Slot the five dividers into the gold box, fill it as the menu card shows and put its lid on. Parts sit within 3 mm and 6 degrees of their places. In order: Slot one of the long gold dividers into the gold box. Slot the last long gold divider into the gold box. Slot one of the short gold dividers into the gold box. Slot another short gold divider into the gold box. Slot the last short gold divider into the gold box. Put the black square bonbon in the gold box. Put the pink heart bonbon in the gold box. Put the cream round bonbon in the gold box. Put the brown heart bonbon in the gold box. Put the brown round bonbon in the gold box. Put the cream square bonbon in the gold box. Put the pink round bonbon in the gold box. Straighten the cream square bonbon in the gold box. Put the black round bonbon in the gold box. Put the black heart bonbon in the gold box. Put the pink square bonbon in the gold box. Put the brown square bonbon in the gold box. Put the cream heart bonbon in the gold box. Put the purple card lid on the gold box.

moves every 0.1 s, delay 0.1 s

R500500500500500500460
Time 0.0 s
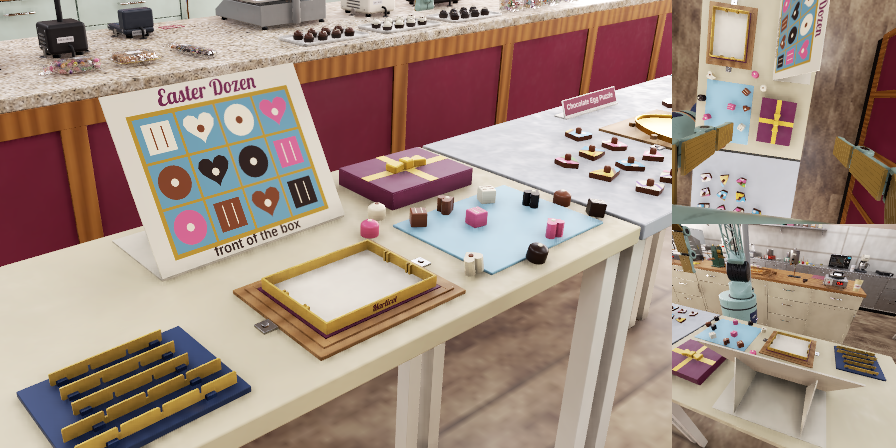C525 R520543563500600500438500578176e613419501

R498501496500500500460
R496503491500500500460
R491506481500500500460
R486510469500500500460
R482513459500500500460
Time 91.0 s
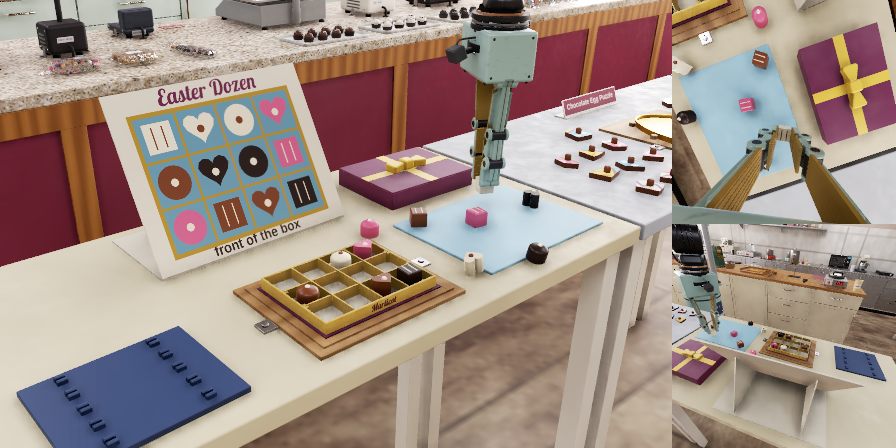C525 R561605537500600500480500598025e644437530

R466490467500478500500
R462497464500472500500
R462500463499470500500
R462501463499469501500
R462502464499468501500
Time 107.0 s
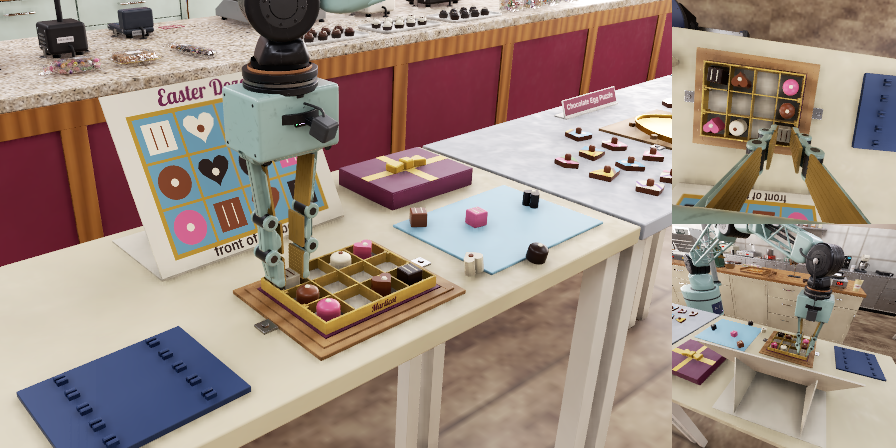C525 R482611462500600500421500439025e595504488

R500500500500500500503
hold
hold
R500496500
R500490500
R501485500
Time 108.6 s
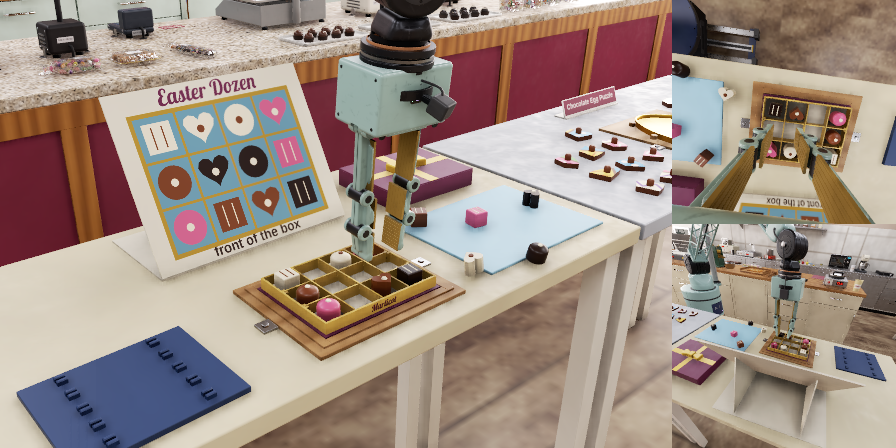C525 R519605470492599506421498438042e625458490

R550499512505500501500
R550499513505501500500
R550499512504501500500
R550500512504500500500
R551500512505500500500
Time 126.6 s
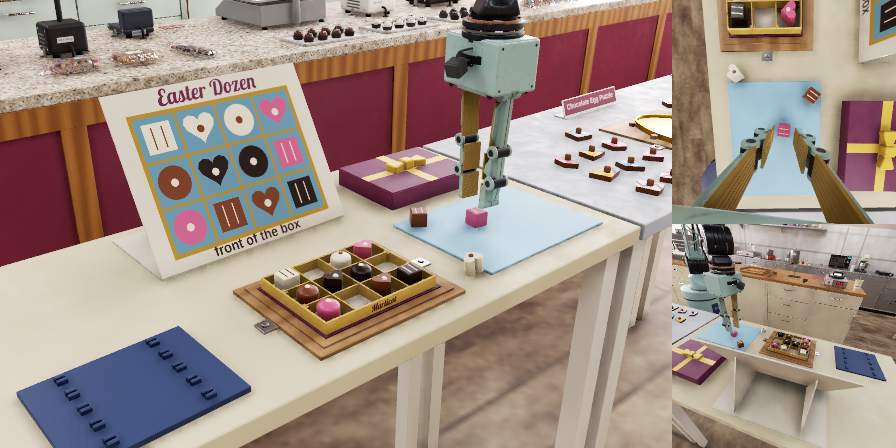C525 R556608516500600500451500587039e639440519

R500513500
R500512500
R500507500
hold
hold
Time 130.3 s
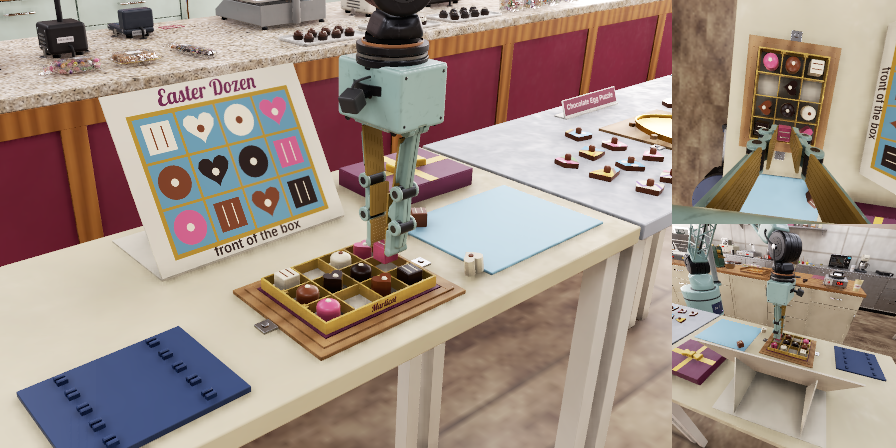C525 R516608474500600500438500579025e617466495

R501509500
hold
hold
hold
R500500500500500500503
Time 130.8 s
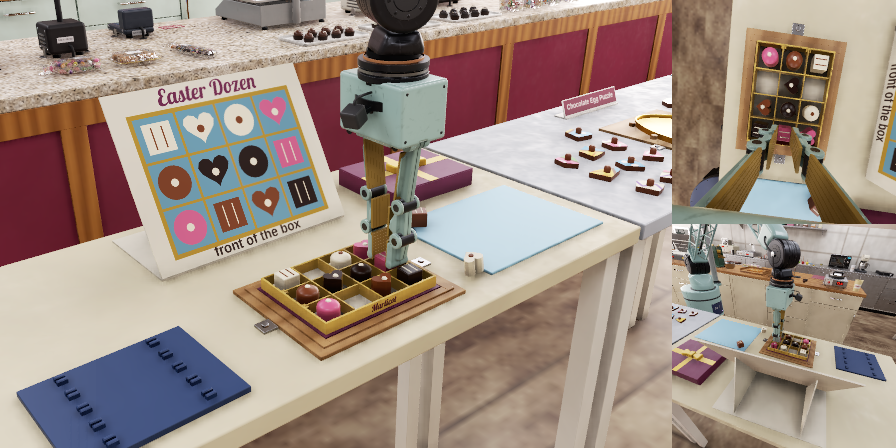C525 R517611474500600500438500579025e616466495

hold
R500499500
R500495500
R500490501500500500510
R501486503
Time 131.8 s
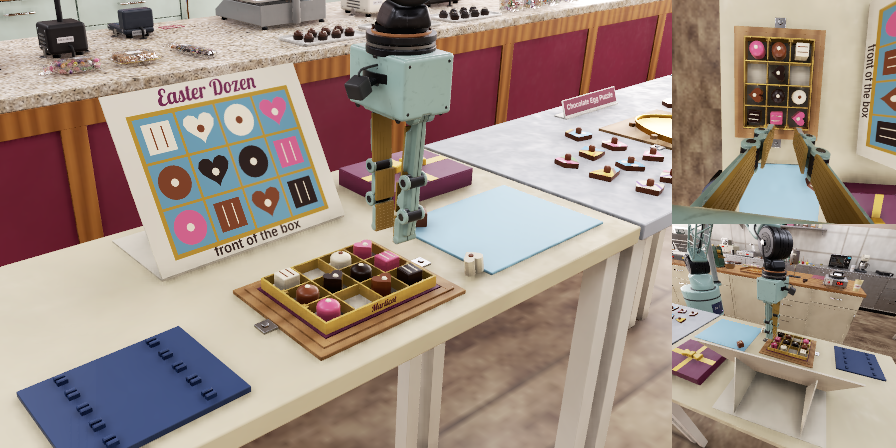C525 R521605487499600500453500589038e622457505

R519500551500526499500
R518500548501525499500
R516501541501519499500
R512503532501512499500
R507506520502506498500
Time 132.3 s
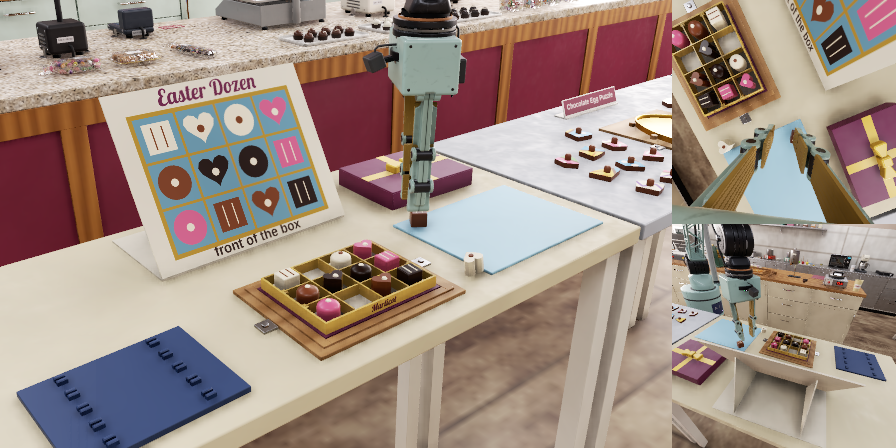C525 R531605512499600498495501600038e628451518

R503507510502502499500
R501505503
hold
hold
hold
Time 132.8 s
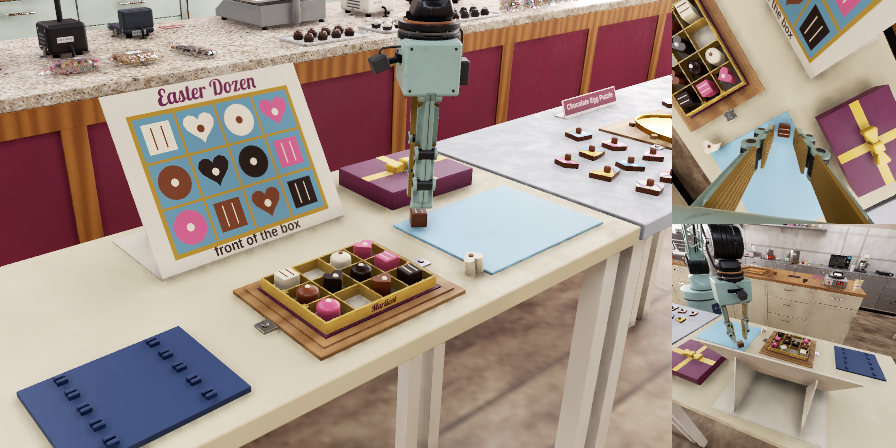C525 R532607516500600500498500600038e627451519

R500506500
R500513500
R500515500
R500511500
R500505500
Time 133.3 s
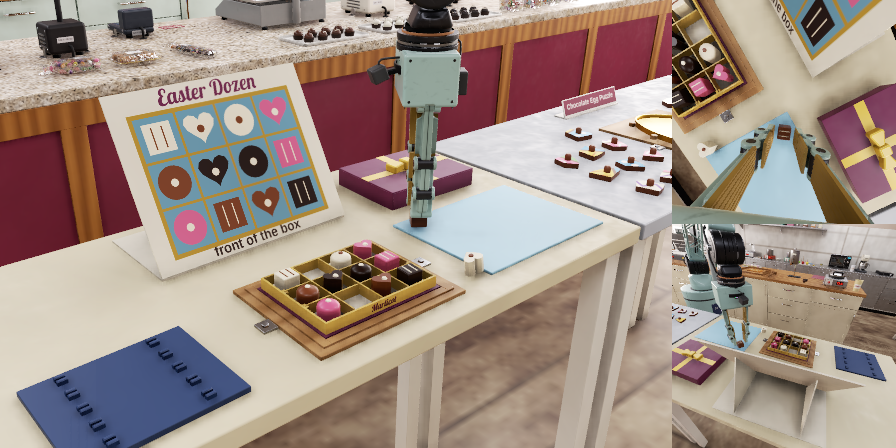C525 R533612516500600500498500600038e624454519

R500502500
R500500500
hold
R500500500500500500486
hold
hold
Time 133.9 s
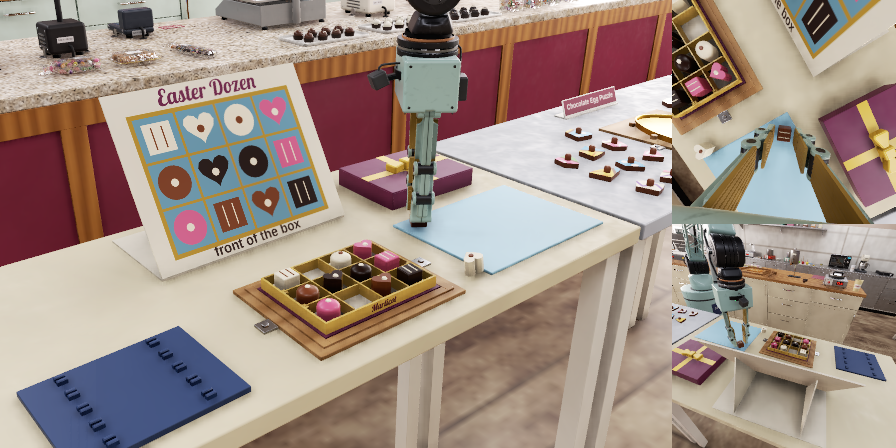C525 R533613516500600500498500600027e624454519

hold
R500499500
R500494500
R499488498
R495480489500498500500
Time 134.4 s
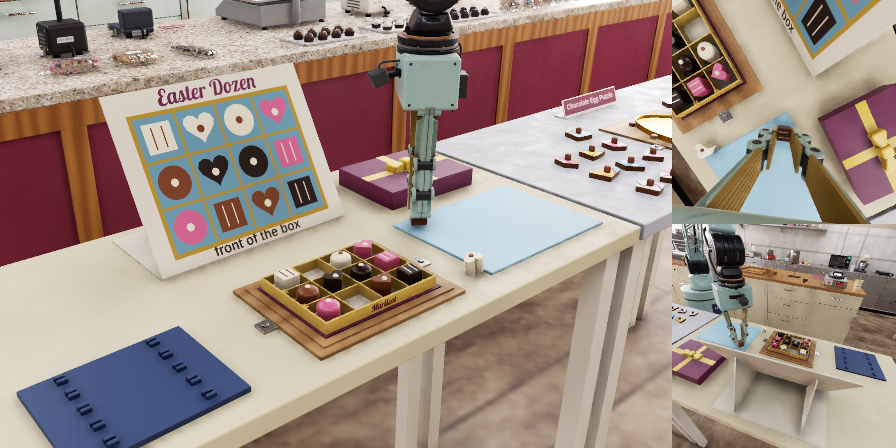C525 R532610516500600500498500600025e625453518

R491476478500495499500
R486481465500490499500
R482490456500487500500
R480498451500485500500
R480499450500484500500
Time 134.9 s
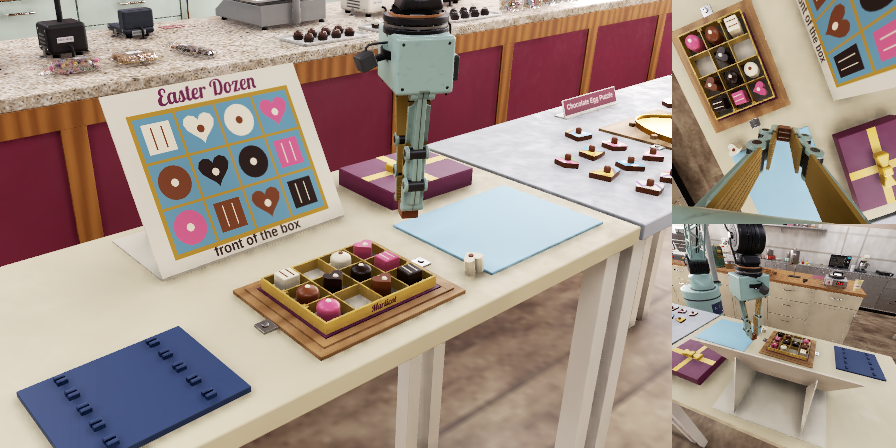C525 R524602497500600501479500598025e624455508

R480502451499484500500
R480501450499484501500
R480501451499484501500
R480501451499485501500
R480501453498485501500
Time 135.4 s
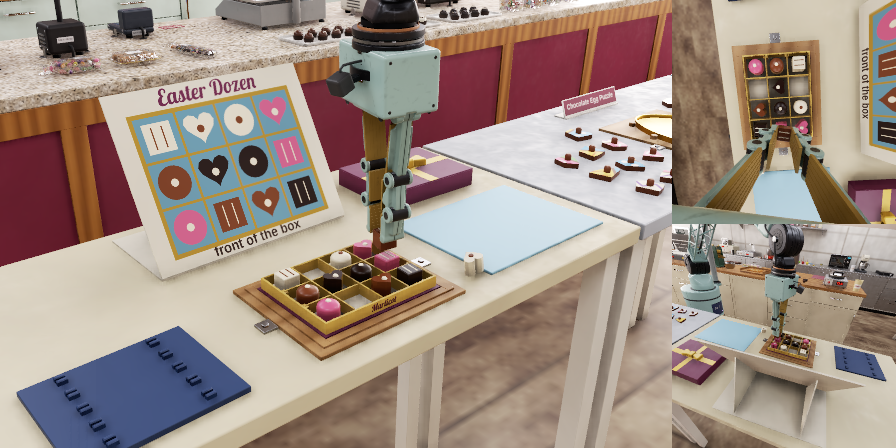C525 R513602470501600501451499587025e616467493

R482501456498487501500
R484501464499491501500
R488503471499495501500
R492504481
R496505490
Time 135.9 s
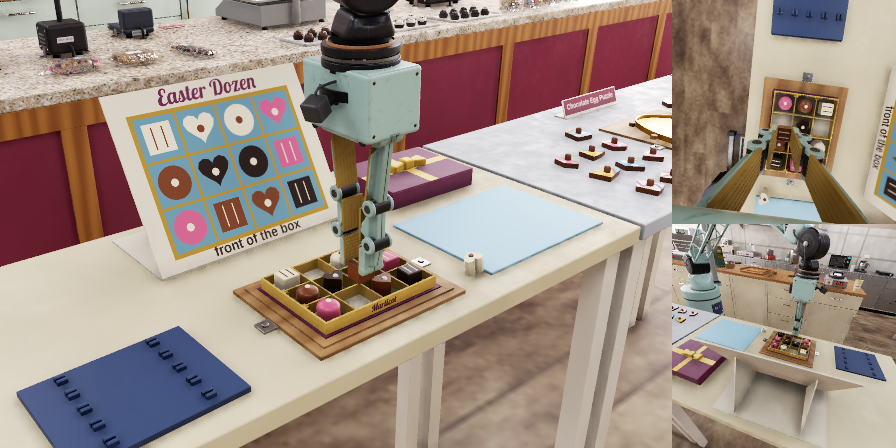C525 R506603452501600501439500579025e611477483

R498503496
hold
R500500501499500501500
hold
hold
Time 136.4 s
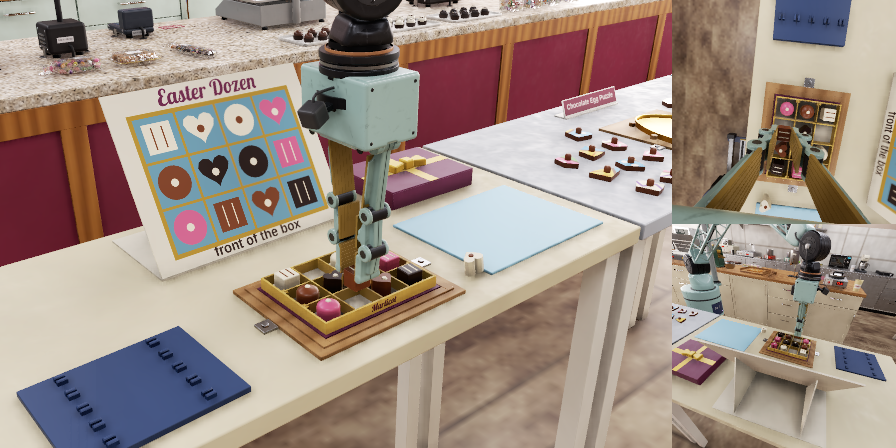C525 R505604451500600500439500579025e611477483

R500504499
R500509499
R500514500
R500515500
R501513500
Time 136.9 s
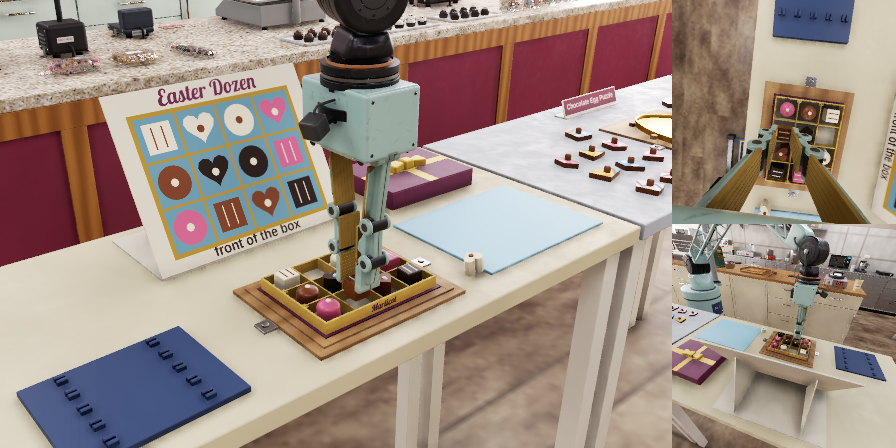C525 R505609451500600500439500579025e610479482

R501509500
R500503500
hold
R500500500
hold
R500500500500500500504
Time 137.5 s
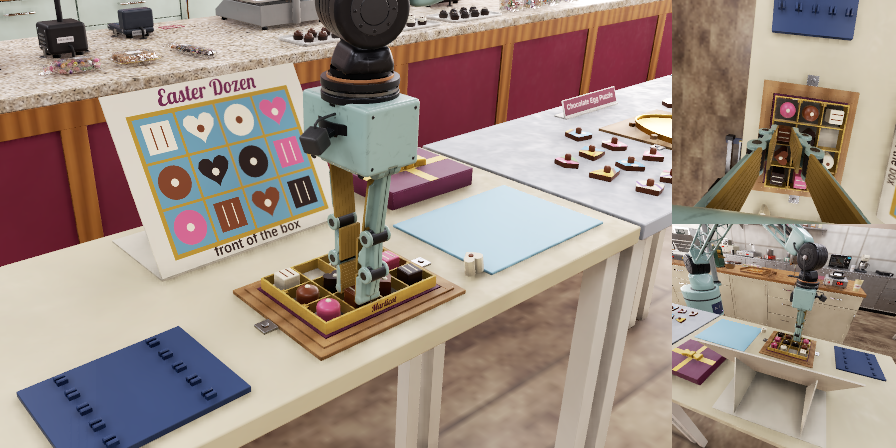C525 R505611451500600500439500579025e609480482

hold
R500499500
R500495500
R500491500
R500487500
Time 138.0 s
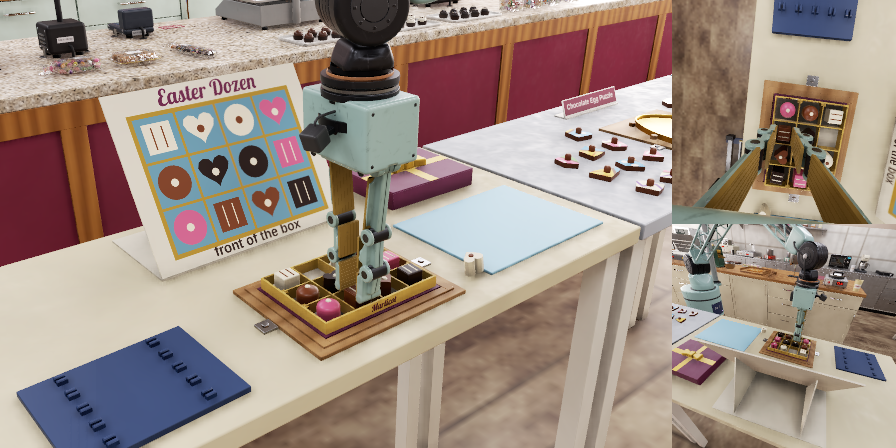C525 R505609451500600500439500579029e610479482

R503486502500500500510
R516489510501502499500
R529493519502503497500
R538496525503505496500
R542499528505507495500
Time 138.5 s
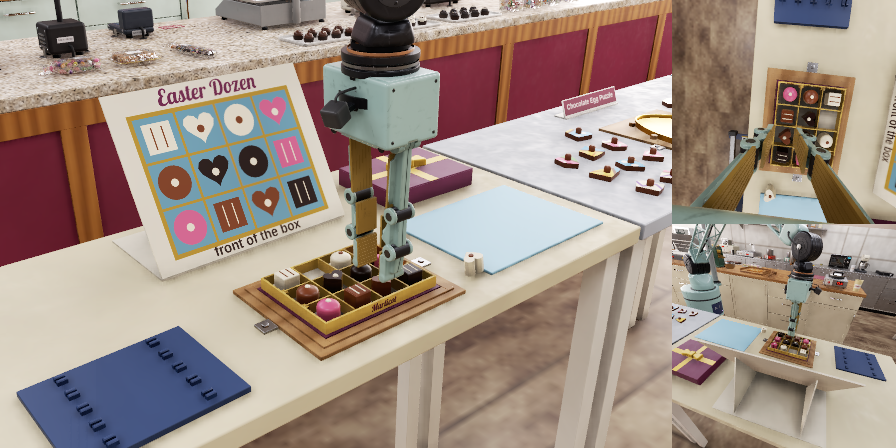C525 R516605458502600502442500582039e617469486

R543500529505507494500
R542500528505507493500
R541499528505507493500
R538500525505506493500
R531502521504505494500
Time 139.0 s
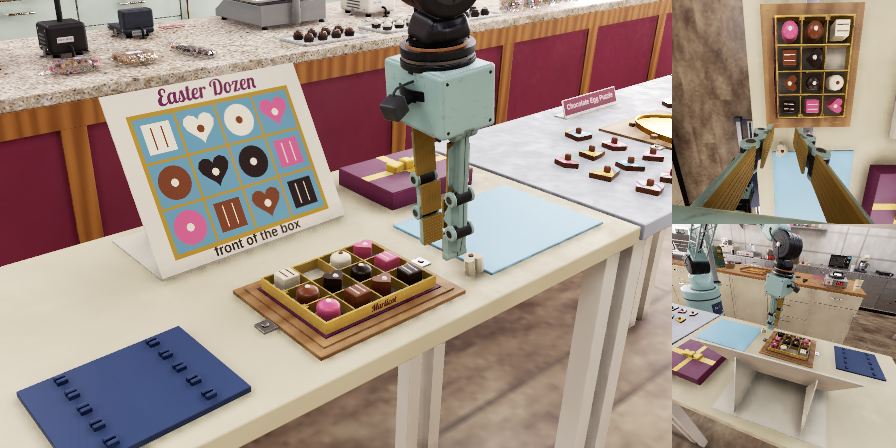C525 R539604473511599508453498588039e625457491

R523506515
R513507509502501497500
R506507504
R502506501
hold
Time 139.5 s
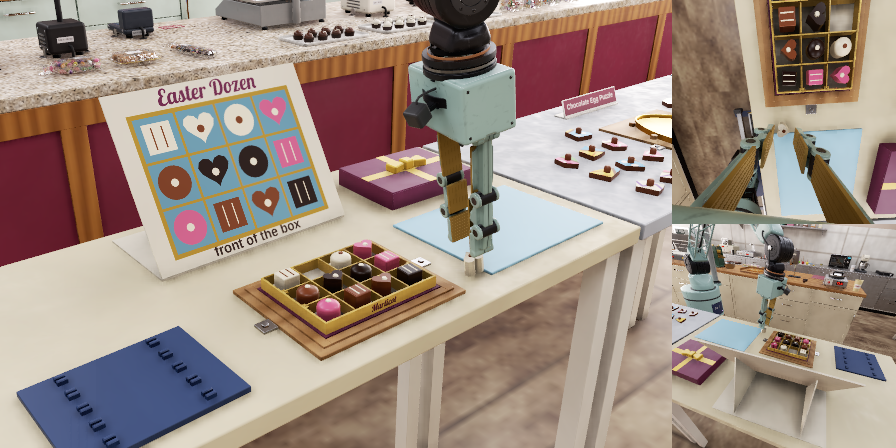C525 R546608477515598510455497589039e626456492

hold
R500506500500501500500
R501513501501501501500
R502515501
R502511501
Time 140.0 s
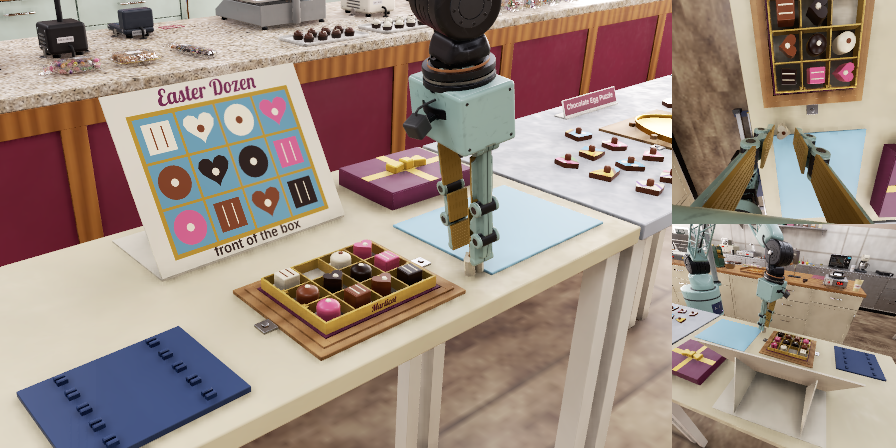C525 R546612477515598511456496590039e625457491

R501506501
hold
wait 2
R500500500500500500487
hold
hold
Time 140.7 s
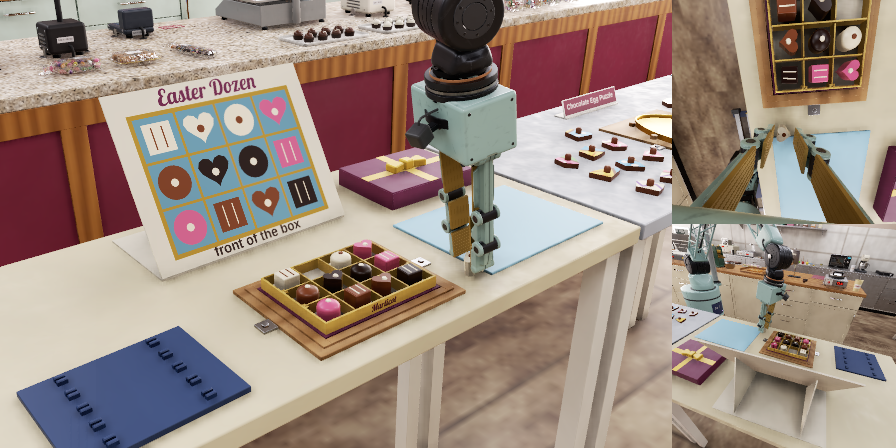C525 R546614478514598511456496590039e624458491

hold
R500499500
R500494500
R499488500500502500500
R493481499500508500500
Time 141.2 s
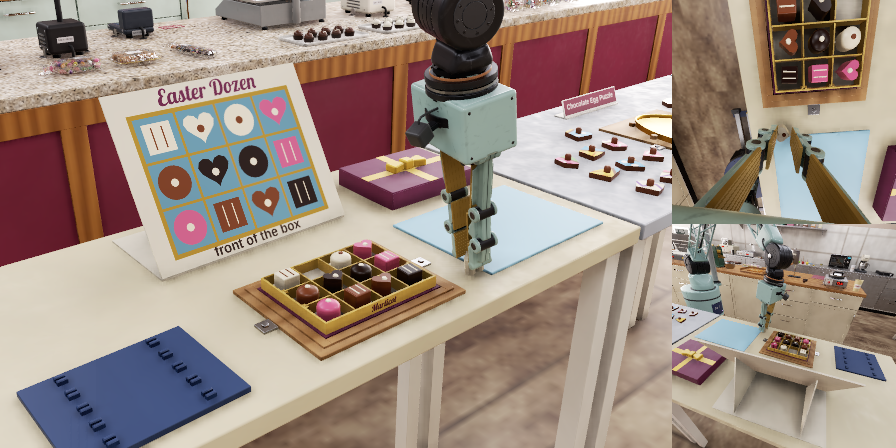C525 R546612478514598511456496590026e625457492

R487477498499516500500
R483482497499525501500
R481489497499532502500
R480495497499535502500
R480497497499535502500
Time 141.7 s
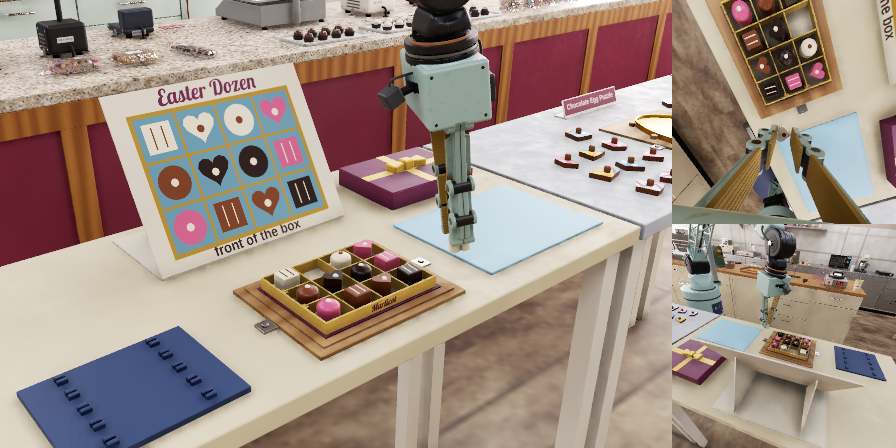C525 R538603476515599504498496600026e623458495

R480499497499535502500
R479499497500534503500
R479499497500534503500
R480500496500534503500
R480501498501534503500
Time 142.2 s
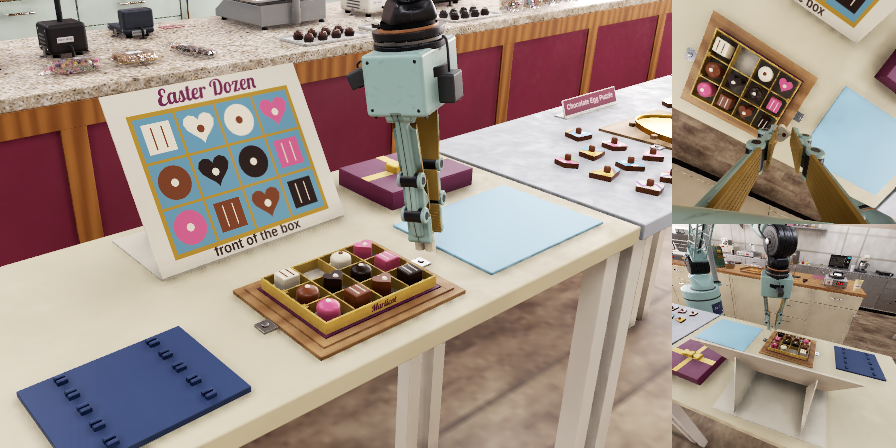C525 R527602474512599495560497580026e619462498

R480500497501534503500
R480500497501535503500
R480500497502535502500
R480500496502534502500
R479500496502534502500
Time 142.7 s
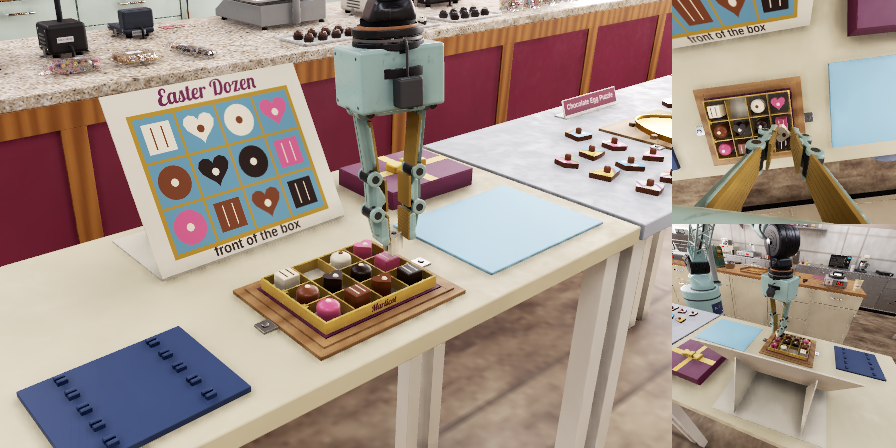C525 R516602473505600493596497527026e616466498

R480500497502534502500
R480501497502534501500
R480500497502534501500
R480500497503535501500
R480500497503535501500
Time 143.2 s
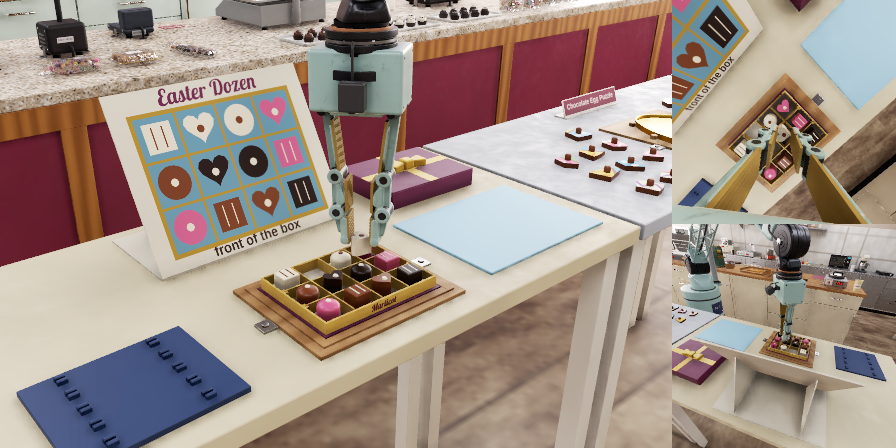C525 R505602471501600496593498462026e611473495

R478501496502533500500
R476502497501527500500
R475503497501521500500
R482504498501511501500
R490505498500503501500
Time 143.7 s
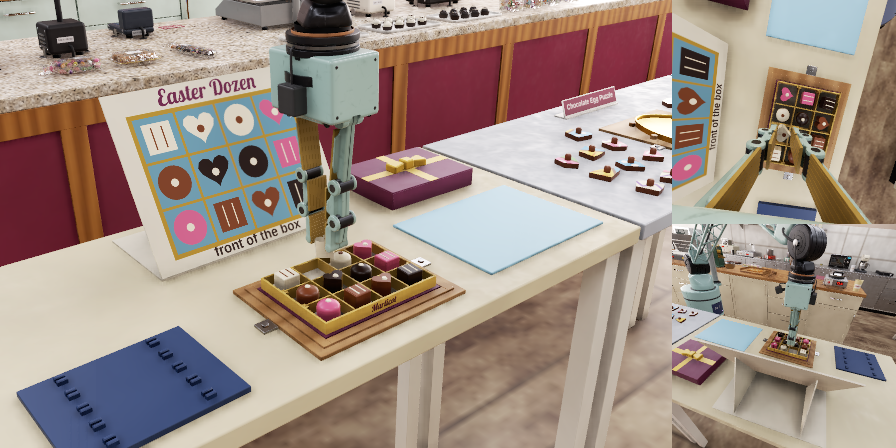C525 R493603469501600500562499422026e603486493

R496502499
R498501501500500501500
hold
R500500500
R500501500
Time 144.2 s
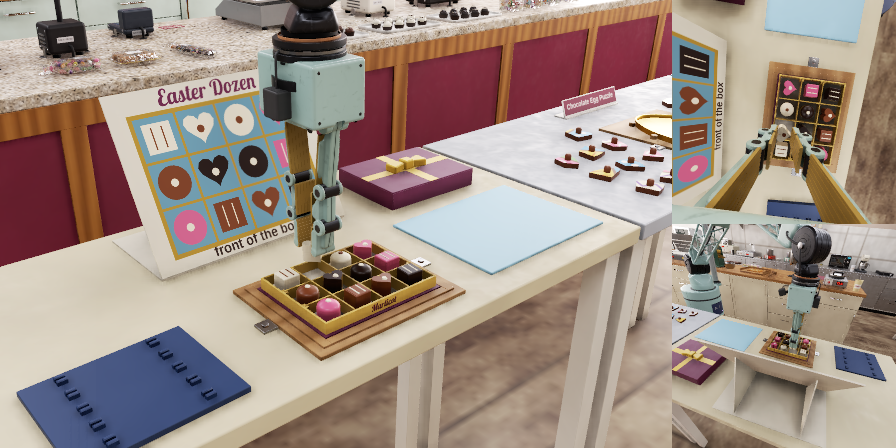C525 R491604469500600500561500421026e602487493

R500505499
R500509500
R499513500
R499515500
R499513499
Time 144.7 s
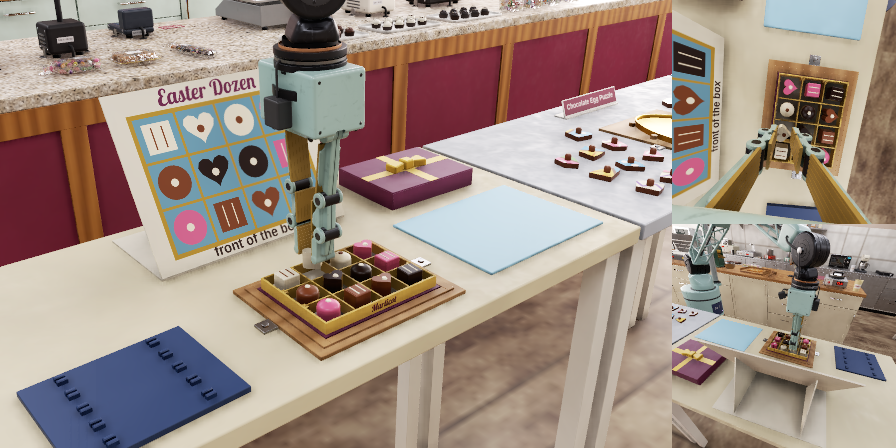C525 R491608469500600500561500421026e601489492

R499508500
R500503500
hold
hold
hold
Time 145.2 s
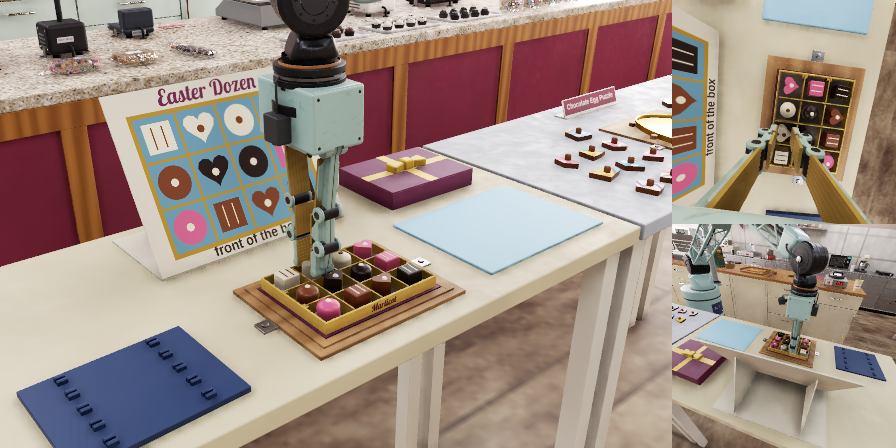C525 R491611469500600500561500421026e601490492

hold
R500500500500500500503
hold
R500499500
R500495500
R500489500500500500511
R500484501
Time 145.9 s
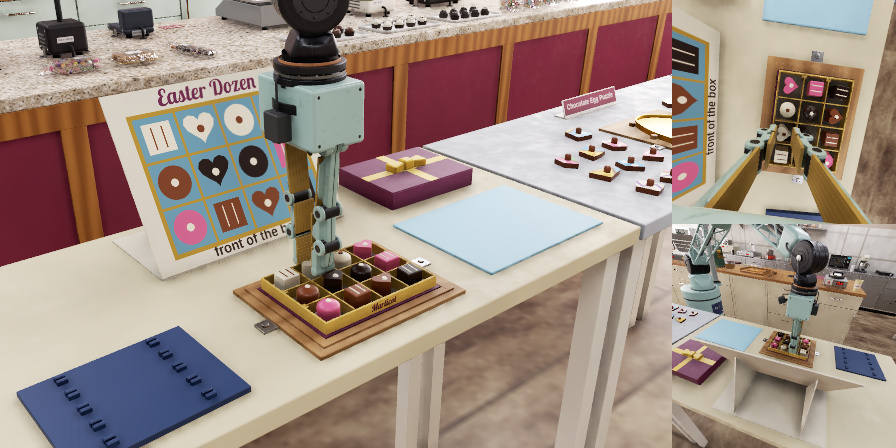C525 R491609469500600500561500421038e601489492

R501481504
R508482519
R515485535
R519490546
R521495549
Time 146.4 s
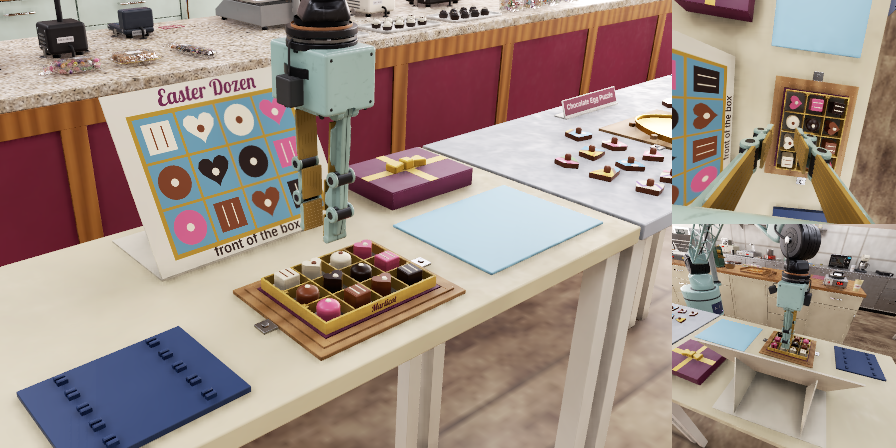C525 R496601482499600500561500421040e607477500

R522499550
R522499550501501499500
R521500550
R522500551
R522500551
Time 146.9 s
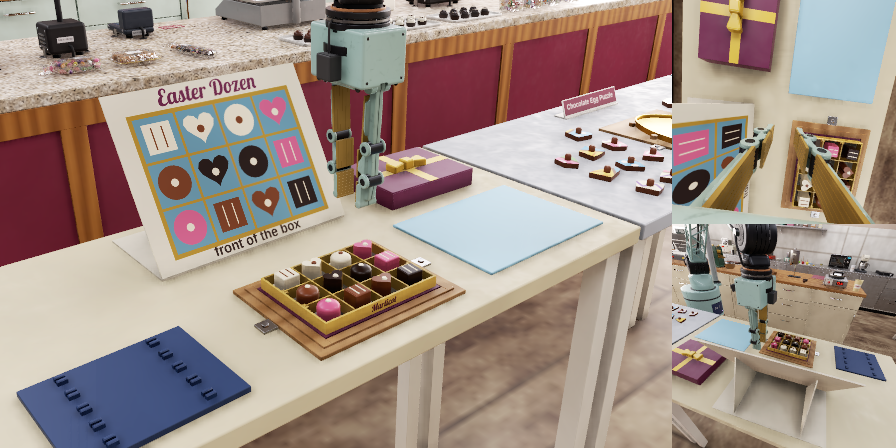C525 R508601510499600499561500421040e615464515

R521499550
R521499550501501499500
R522500551
R522500551
R521500550
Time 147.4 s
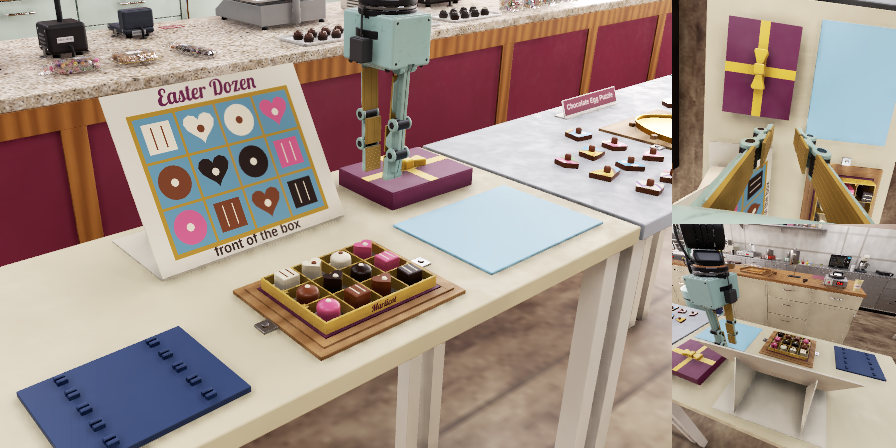C525 R521601537499600499560500420040e623456530

R520499548
R519500546
R517501539
R513500530
R508501520
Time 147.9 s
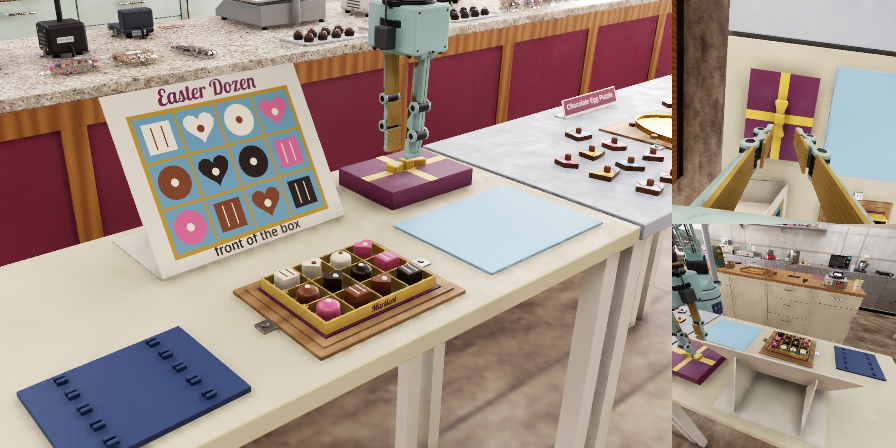C525 R530601560499600499560500420040e628452543

R504503512
R502502504
hold
R500500500
hold
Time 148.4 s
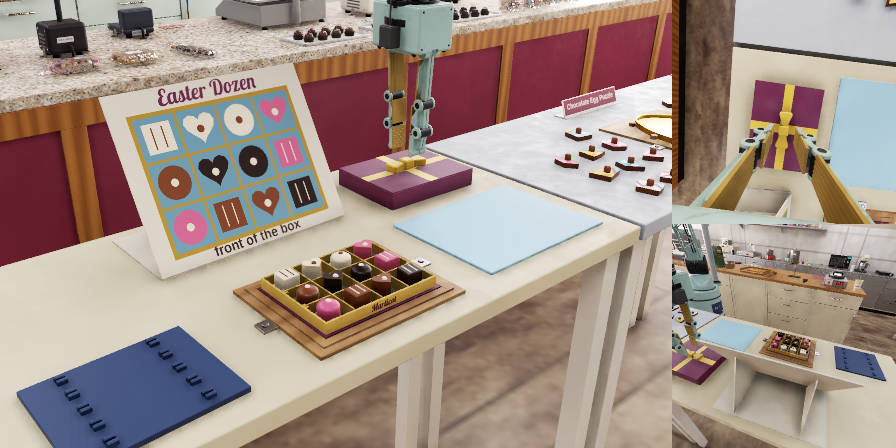C525 R532602563500600500560500420040e628452544

hold
hold
R500504500
R500509500
R500514500
R500516500
